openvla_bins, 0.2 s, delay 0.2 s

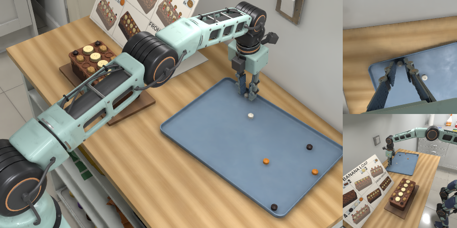R 221 -68 1499, 10 61 78, 71 50 -49, 26. Base. Camera 1066, 0 -69 -72

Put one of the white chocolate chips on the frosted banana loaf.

128 128 128 128 128 128 22 128 128 128
